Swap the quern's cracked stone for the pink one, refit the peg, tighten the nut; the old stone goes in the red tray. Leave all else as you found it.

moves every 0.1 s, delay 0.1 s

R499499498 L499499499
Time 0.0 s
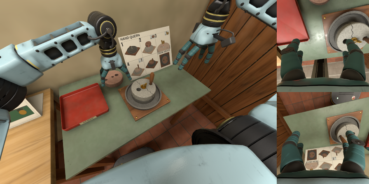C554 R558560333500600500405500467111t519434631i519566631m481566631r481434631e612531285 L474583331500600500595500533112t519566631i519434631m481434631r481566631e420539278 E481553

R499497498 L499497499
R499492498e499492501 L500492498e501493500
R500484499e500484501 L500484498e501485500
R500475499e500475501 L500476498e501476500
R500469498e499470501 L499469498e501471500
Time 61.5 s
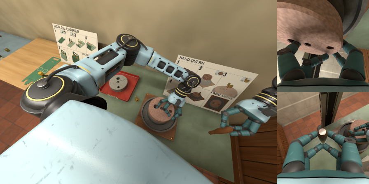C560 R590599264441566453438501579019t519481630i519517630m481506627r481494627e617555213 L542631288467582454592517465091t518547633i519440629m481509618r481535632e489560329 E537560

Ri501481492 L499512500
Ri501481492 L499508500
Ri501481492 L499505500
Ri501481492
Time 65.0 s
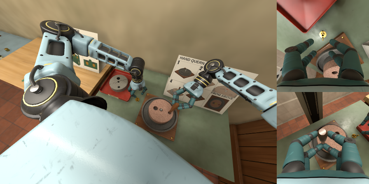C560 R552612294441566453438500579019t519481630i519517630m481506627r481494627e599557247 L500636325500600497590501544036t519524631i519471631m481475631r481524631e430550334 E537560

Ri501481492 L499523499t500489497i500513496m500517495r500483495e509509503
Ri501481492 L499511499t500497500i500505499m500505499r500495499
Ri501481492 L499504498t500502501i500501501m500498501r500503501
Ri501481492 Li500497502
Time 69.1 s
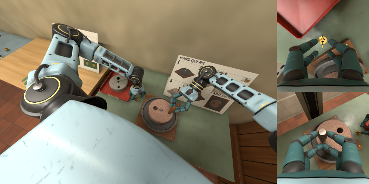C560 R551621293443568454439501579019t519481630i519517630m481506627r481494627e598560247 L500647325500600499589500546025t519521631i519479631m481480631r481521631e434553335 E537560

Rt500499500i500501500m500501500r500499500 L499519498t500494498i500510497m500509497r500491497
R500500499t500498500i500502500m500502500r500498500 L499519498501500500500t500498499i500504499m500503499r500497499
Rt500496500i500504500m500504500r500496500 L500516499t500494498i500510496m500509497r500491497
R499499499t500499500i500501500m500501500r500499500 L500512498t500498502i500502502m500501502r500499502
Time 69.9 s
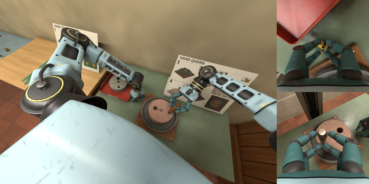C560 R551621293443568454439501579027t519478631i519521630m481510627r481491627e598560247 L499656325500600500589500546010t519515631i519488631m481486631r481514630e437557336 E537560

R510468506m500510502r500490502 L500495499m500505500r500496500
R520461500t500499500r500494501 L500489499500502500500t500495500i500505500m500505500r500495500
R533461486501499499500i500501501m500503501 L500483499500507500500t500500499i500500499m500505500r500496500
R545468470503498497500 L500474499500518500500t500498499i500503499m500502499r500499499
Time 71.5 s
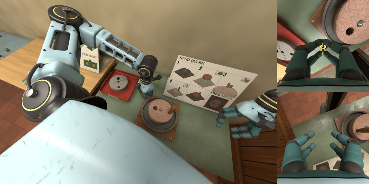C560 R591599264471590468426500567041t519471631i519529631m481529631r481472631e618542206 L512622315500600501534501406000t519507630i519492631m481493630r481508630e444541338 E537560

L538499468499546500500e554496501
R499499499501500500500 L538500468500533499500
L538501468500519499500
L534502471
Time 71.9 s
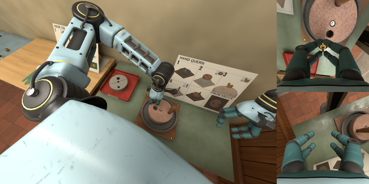C560 R591599264471590468426500567041t519471631i519529631m481529631r481472631e618542206 L525621304499600500477500403000t519507630i519492631m481493630r481508630e462540338 E537560

R499500499 L526503478
L517502486499500499500
L508501493
hold
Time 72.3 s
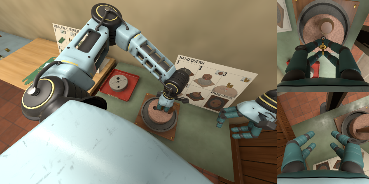C560 R591599264471591469426499567041t519471631i519529631m481529631r481472631e618542206 L535622297499600501470500405000t519507630i519492631m481493630r481508630e475541336 E537560

hold
hold
hold
hold
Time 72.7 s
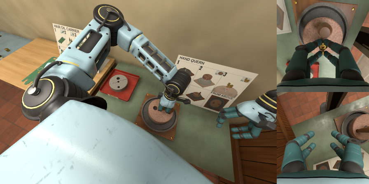C560 R591599264471591469426499567041t519471631i519529631m481529631r481472631e618542206 L536622296500600500470500405000t519507630i519492631m481493630r481508630e476541336 E537560

hold
R499499500 L498500500
hold
L498500500
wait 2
L498501500
L498503500501500500500
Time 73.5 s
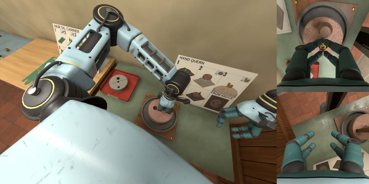C560 R591599264471591469426499567041t519471631i519529631m481529631r481472631e618542206 L536622296500600500470500405000t519507630i519492631m481493630r481508630e476541336 E537560

L499505500502501501500
L499505499503501502500
L499506499503501502500t500486493i500524486m500522487
L499506499503501502500
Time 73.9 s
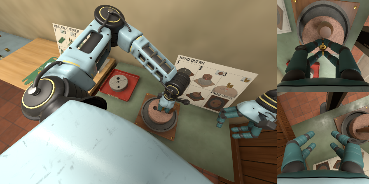C560 R591599264471591469426499567041t519471631i519529631m481529631r481472631e618542206 L536624296499600502470501405000t519507630i519492631m481493630r481508630e477542336 E537560

L499507500
L499507500
L499507500
L499506499
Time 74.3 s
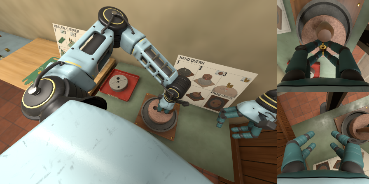C560 R591599264471591469426499567041t519471631i519529631m481529631r481472631e618542206 L535626296497600504469503405000t519507630i519492631m481493630r481508630e479542335 E537560

L499506499
L499506499
L499505500
hold
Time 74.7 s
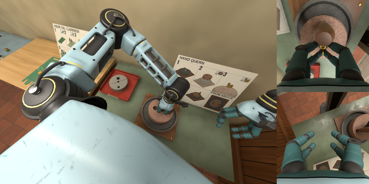C560 R591599264471591469426499567041t519471631i519529631m481529631r481472631e618542206 L536629296497600504469503405000t519507630i519492631m481493630r481508630e480544335 E537560

hold
hold
L498500500500504499500
L498500500500509499500
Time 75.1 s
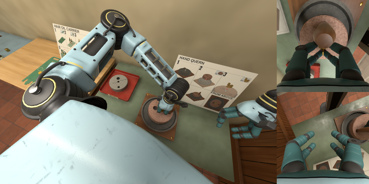C560 R591599264471591469426499567041t519471631i519529631m481529631r481472631e618542206 L536629296497600504469503405000t519507630i519492631m481493630r481508630e480544335 E537560

L498500500499518499500
L498500500499526499500
L498500500498532499500
L498500500499533499500e500496499
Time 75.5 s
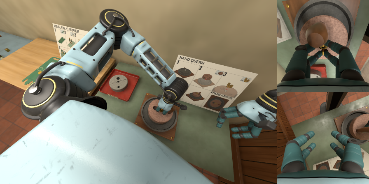C560 R591599264471591469426499567041t519471631i519529631m481529631r481472631e618542206 L535629296499600504453503412000t519507630i519492631m481493630r481508630e479544335 E537560

L499501500499527500500
L499501500499519500500t500490496i500519490m500517491r500484492
L499500500498511500500t500496499i500507498m500506498r500494498
Lt500501500i500499500m500499500r500501500
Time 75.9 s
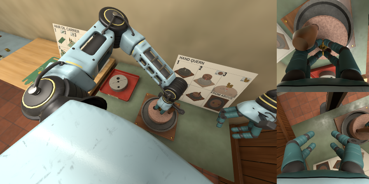C560 R591599264471591469426499567041t519471631i519529631m481529631r481472631e618542206 L536629296500600503426502433000t519508631i519492631m481493630r481508630e479543335 E537560

L498500500498501499500t500503500i500497500m500497500r500503500
L498499500498500499500t500505500i500495500m500495500r500505500
L498493500t500511500i500489499m500488500r500511500
L499486499499499500500t500506500i500493499m500492500r500507500
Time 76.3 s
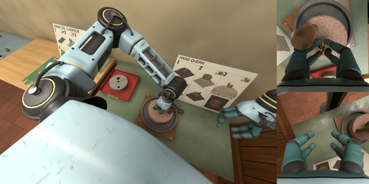C560 R591599264471591469426499567041t519471631i519529631m481529631r481472631e618542206 L535629296500600501424501435007t519512631i519488631m481489631r481512630e478543335 E537560

L498483500499496500500t500505500i500494500m500493501
L496483500500492500500t500501500i500499500m500498500
L494486501500487500500
L494488502500484500500r500500501
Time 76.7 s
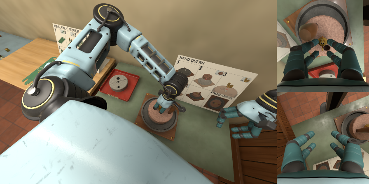C560 R591599264471591469426499567041t519471631i519529631m481529631r481472631e618542206 L535625296500600500426500432020t519518631i519482631m481482631r481518630e476541336 E537560

L495493501500487500500
hold
hold
hold
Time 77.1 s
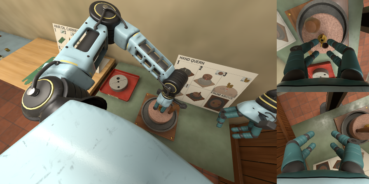C560 R591599264471591469426499567041t519471631i519529631m481529631r481472631e618542206 L534622297500600500438500422020t519518631i519482631m481482631r481518631e474539336 E537560

hold
Lt500497501i500500501m500501501r500499501
Lt500485501i500505502m500501504r500497504
Lt500467498i500500507m500505507r500495507
Lt500453488i500506507m500507508r500498507
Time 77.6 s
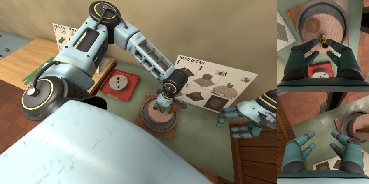C560 R591599264471591469426499567041t519471631i519529631m481529631r481472631e618542206 L534622297500600500438500422016t519514632i519482632m481482632r481518632e474539336 E537560

Lt500461486i500506506m500507505r500498505
Li500508502r500495502
Lt500480486i500512500m500504500
Lt499488491i500508500m500503499
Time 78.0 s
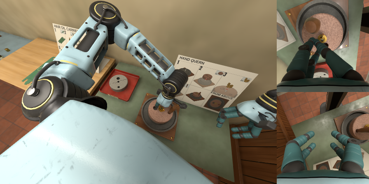C560 R591599264471591469426499567041t519471631i519529631m481529631r481472631e618542206 L534622297500600500438500422000t519482630i519472641m481488639r481515640e474539336 E537560

Lt494493494i500518494m500505495r500497495
Lt489507500i500517483m500501484r500499483
Lt485519503i500519470m500498472r500498471
Lt489516502i500512468m500494471r500503472
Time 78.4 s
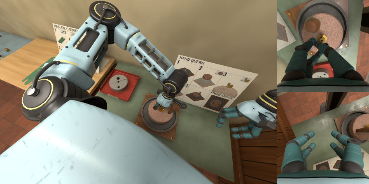C560 R591599264471591469426499567041t519471631i519529631m481529631r481472631e618542206 L534622297500600500438500422000t512484629i519476636m481494632r481509632e474539336 E537560

Lt495511501i500509475
Lt496506500i500500490
Lt497503500i500497498m500498495r500503497
Lt498501500i500498497r500502497
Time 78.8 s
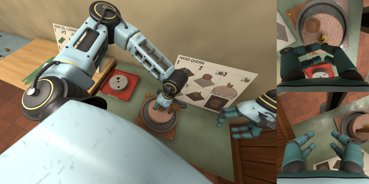C560 R591599264471591469426499567041t519471631i519529631m481529631r481472631e618542206 L534622297500600500438500422000t503499631i519488609m481488607r481512609e474539336 E537560

L497500499498496498500i500499497r500501497
L495501498495490495500i500501497
L492503498490481489500t499500500
L490505497486471482500t499499501i500501499
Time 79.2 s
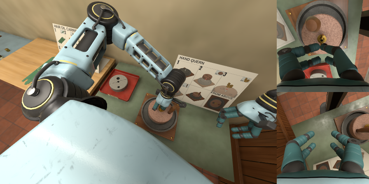C560 R591599264471591469426499567041t519471631i519529631m481529631r481472631e618542206 L533622296504600497443500418000t502500631i519486606m481488606r481513606e472540337 E537560

L490507497486470481500t499500501
L491508496489476484500
L493510496494486491500
L496513497497493496500
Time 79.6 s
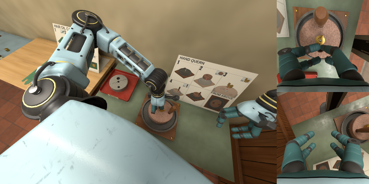C560 R591599264471591469426499567041t519471631i519529631m481529631r481472631e619542205 L531624295526596487470495405000t501500632i519487606m481488605r481513606e457545339 E537560

R500500499 L498513501
L498509506
L500504512e496498500
L505501517e499497500
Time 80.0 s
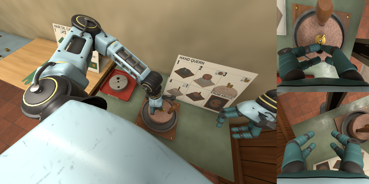C560 R591599264471591469426499567041t519471631i519529631m481529631r481472631e618542206 L530628296528595487474494404000t501500632i519487606m481488605r481513606e453548339 E537560

L514500517e507496501
L523500511e518500501
R500500500 L527500499e526500501
L524500485t500497499e529501500
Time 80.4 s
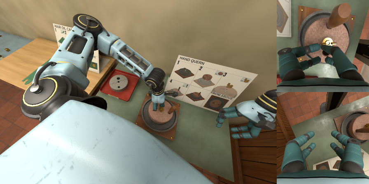C560 R591599264471591469426500567041t519471631i519529631m481529631r481472631e619542206 L534629301528595486474494404000t501502633i519487606m481488605r481513606e455548339 E537560

L512500474e524502499
L497500469e514502499
L483500474
L472500485
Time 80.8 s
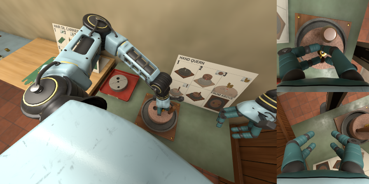C560 R590599264471591469426499567041t519471631i519529631m481529631r481472631e618542206 L538629294528595487474494404000t501496631i519487606m481488605r481513606e463548339 E537560

L470500501t500503501
L475500516t500503501
L488500525500500500500t499503500
L503500529
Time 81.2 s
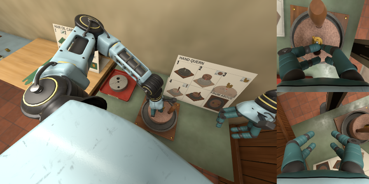C560 R591600264471591469426499567041t519471631i519529631m481529631r481472631e618542206 L530629295528595487474494404000t502501633i519487606m481488605r481513606e456549339 E537560

L517500523t499499499
L526500512
L527500496t500497499
L522500482t500496498e531500499
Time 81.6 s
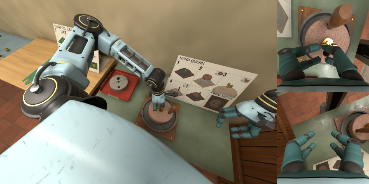C560 R591600264471591469426500567041t519471631i519529631m481529631r481472631e619542206 L536629301528595487474494404000t501503633i519487606m481488605r481513606e456548339 E537560

L510500472t500498499e524499499
L495500469t500499499
L481500476t499499500
L471500488t499501500
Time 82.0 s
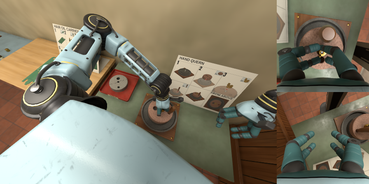C560 R590600264471591469426499567041t519471631i519529631m481529631r481472631e618542206 L538629293528595487474495404000t502496630i519487606m481488605r481513606e463548339 E537560

L471500504t499502501
L477500518t499504501
L490500526t499503501
L506500528t499502501
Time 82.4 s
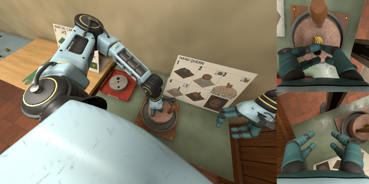C560 R591600264471591469426499567041t519471631i519529631m481529631r481472631e618542206 L530629295529595487474494404000t501500632i519487606m481488605r481513606e456548340 E537560

L519500521
L527500509t499498499
L526500494
L520500480t500496499e529501499
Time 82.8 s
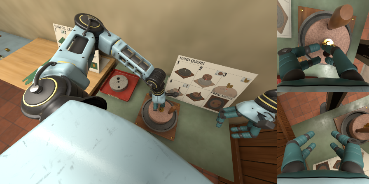C560 R591600264471591469426500567041t519471631i519529631m481529631r481472631e619542206 L536630301528595487474494404000t501502633i519487606m481488605r481513606e456548339 E537560

L507500471t499498499e521501499
L492500469e510501499
L479500477e495501500
L471500491e480498501
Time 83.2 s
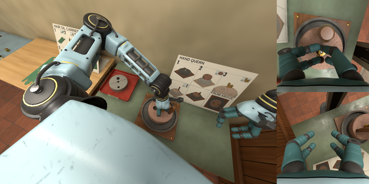C560 R590599264471591469426499567041t519471631i519529631m481529631r481472631e618542206 L538629293528595487474495404000t501495631i519487606m481488605r481513606e463547339 E537560

L472500507t499503501
L479500521t499504501
L493500527t500503500
L509500528t500501500
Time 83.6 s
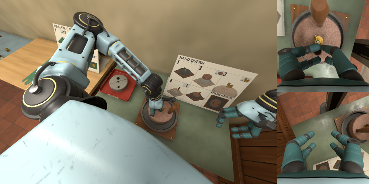C560 R591599264471591469426499567041t519471631i519529631m481529631r481472631e618542206 L531629294529595487474495404000t501500633i519487606m481488605r481513606e456547339 E537560

L521500519
L528500506
L526500491
L518500477t500496498
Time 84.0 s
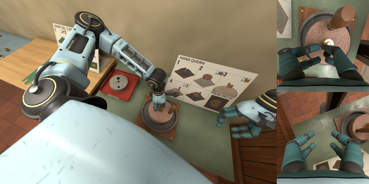C560 R591599264471591469426500567041t519471631i519529631m481529631r481472631e619542206 L537630301528595487474494404000t501502633i519487606m481488605r481513606e457547339 E537560

L504500470t500498499
L489500470
L479500479t499501500
L475500491e484498501
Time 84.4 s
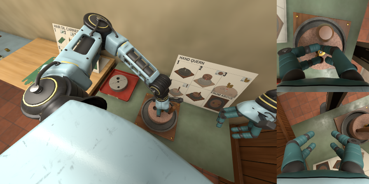C560 R590599264471591469426499567041t519471631i519529631m481529631r481472631e618542206 L538630294528595487474495404000t502496630i519487606m481488605r481513606e463547339 E537560

L477500502t499503501
L483500509t499503501
L488500511t499502501
L494500512t499501501
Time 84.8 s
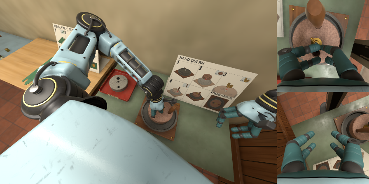C560 R591599264471591469426499567041t519471631i519529631m481529631r481472631e618542206 L531630293529595487474495404000t501500632i519487606m481488605r481513606e458547339 E537560

L497497507
L499492501t499498499
L501488498t499498499
L504484498501498502500t499497498
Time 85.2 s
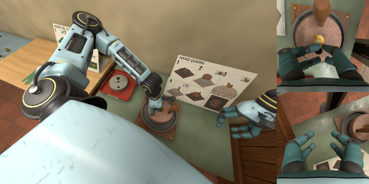C560 R591599264471591469426499567041t519471631i519529631m481529631r481472631e618542206 L530629295528595487474494404001t501504634i519487606m481488605r481513606e455546339 E537560

L508485500503492508500t500496498
L511488501506482517500t500496498
L513492502507476522500t500498499
L513494501506477522500
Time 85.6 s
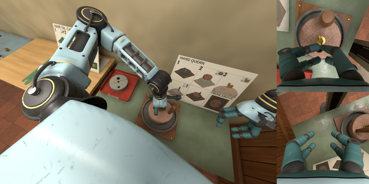C560 R591599264471591469426500567041t519471631i519529631m481529631r481472631e619542206 L533624295521597492483495402000t501500633i519487606m481488605r481513606e462543339 E537560

L510495501504482517500
L505496500
L501498500501496504500
hold
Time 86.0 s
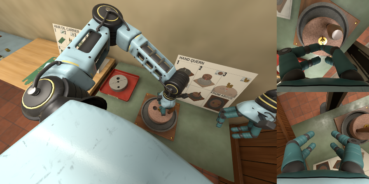C560 R590599264471591469426499567041t519471631i519529631m481529631r481472631e618542206 L535623296500600500506500400000t501500632i519487606m481488605r481513606e475541336 E537560

hold
hold
Lt500501500
Lt503510503i500495508m500494508r500505508
Lt507530507i500479522m500478522r500521522
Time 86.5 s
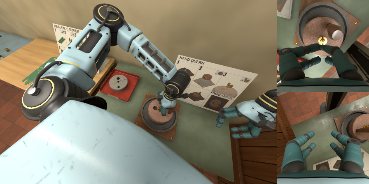C560 R591599264471591469426499567041t519471631i519529631m481529631r481472631e618542206 L536623296500600500507500400000t501500632i519487606m481488606r481513606e476541336 E537560

Lt511550504i500459526m500459526r500541526
Lt512553497i500453518m500452518r500548518
Lt510535495m500464507r500536507
hold
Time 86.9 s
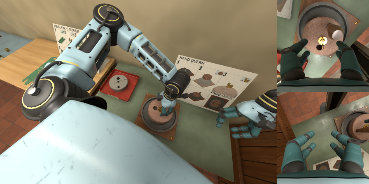C560 R591599264471591469426499567041t519471631i519529631m481529631r481472631e618542206 L536623296500600500507500400088t513551636i519447632m481447632r481553632e476541336 E537560

Lt504510496i500492499m500492499r500508499
hold
Lt502499498i500506500m500506500r500494500
L498503499500499500500t501490499i500512500m500512500r500488500e502497499
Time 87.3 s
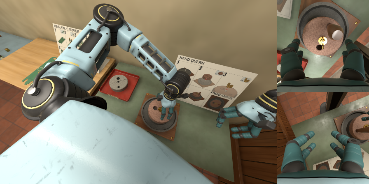C560 R591599264471591469426499567041t519471631i519529631m481529631r481472631e618542206 L536623296500600500507500400112t518565632i519435631m481434631r481566631e476541336 E537560

L498506500t500489500e501500500
L498509500500498500500t500489499i500510499m500511499r500490499
L499510500500497500500t500489500i500511500m500511500r500489500
L499510499t500489500i500511500m500511500r500489500
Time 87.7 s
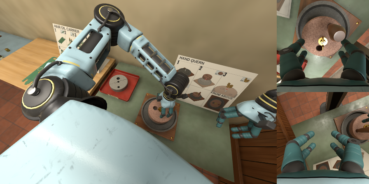C560 R591599264471591469426499567041t519471631i519529631m481529631r481472631e618542206 L535625296500600500508500400088t519552631i519448631m481448631r481553631e477541336 E537560

L499508499t500488500i500512500m500512500r500488500
L499507499t500489500i500511500m500511500r500489500
L499506499t500489500i500511500m500511500r500489500
L499506500t500488500i500512500m500512500r500488500
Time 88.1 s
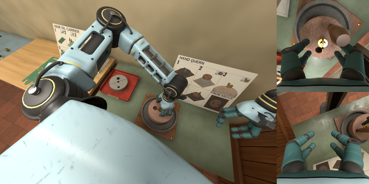C560 R591599264471591469426499567041t519471631i519529631m481529631r481472631e618542206 L536628296500600500510500400061t519538631i519460631m481461631r481540631e477543336 E537560

L499506500t500488500i500512500m500512500r500488500
L499506500t500488500i500512500m500512500r500488500
L499505500t500494500i500506500m500505500r500494500
Lt500494500i500506500m500506500r500494500
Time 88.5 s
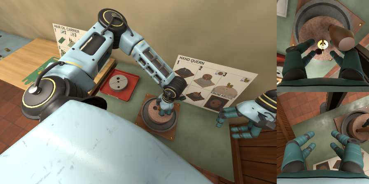C560 R591599264471591469426499567041t519471631i519529631m481529631r481472631e618542206 L536630296500600500510500400034t519524631i519473631m481473631r481527632e478544336 E537560

L499502499t500494500i500506500m500506500r500494500
hold
Lt500494500i500506500m500506500r500494500
Lt500494500i500506500m500506500r500494500
